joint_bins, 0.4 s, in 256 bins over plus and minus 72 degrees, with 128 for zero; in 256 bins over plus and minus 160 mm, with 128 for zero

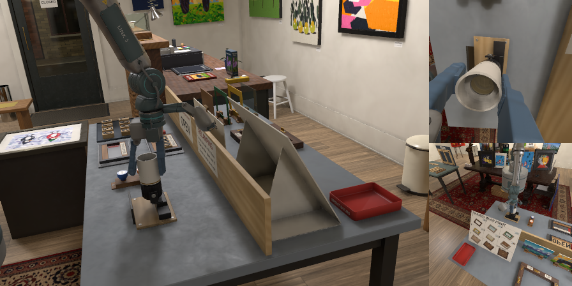R joints -2 54 102 1 23 120, 575 16 126, 1 1 -100, 87 -49 0, 64. Torso joints 389. Base. Camera 202 -875 559, 50 79 -36, 83 -55 -7

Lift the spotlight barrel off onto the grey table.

126 128 127 127 129 104 127 128 128 128 128
